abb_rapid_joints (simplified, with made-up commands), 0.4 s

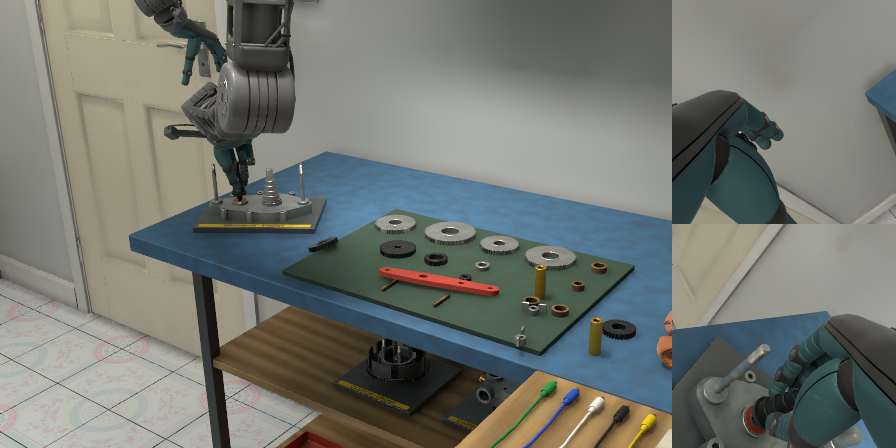R joints -12 11 -72 93 -42 -47 40, 161 130 878, 16 -2 -99, 68 73 10, 11, tips 15 34 123, 23 61 125, 7 60 125, -10 43 56. L joints -9 104 -56 120 -26 -29 130, 299 491 1012, 1 0 -100, -99 -17 -1, 96, tips 15 12 123, 21 -106 124, 4 -106 125, -13 -107 122. Torso joints 603. Base. Camera -648 -1366 1473, 53 76 -38, 81 -59 -5
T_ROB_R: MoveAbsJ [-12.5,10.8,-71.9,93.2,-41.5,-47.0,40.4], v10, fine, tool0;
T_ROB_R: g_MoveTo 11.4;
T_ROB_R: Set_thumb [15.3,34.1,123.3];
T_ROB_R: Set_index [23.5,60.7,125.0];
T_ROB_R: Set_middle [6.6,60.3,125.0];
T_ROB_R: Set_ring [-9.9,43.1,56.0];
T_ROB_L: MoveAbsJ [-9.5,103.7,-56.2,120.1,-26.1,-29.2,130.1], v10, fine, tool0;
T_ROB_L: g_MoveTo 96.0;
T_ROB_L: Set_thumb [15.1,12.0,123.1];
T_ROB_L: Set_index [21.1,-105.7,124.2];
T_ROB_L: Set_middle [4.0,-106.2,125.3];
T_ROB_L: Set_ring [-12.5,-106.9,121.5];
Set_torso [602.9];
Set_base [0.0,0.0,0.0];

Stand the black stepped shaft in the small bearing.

T_ROB_R: MoveAbsJ [-12.5,10.1,-71.8,90.9,-42.7,-45.8,41.7], v30, fine, tool0;
T_ROB_R: g_MoveTo 0.3;
T_ROB_R: Set_thumb [18.9,57.4,113.5];
T_ROB_R: Set_index [21.5,46.3,120.0];
T_ROB_R: Set_middle [5.4,47.2,118.1];
T_ROB_R: Set_ring [-9.9,43.2,56.0];
T_ROB_L: MoveAbsJ [-9.4,103.7,-56.3,120.2,-26.2,-29.2,130.1], v10, fine, tool0;
Set_base [-0.1,0.1,0.0];
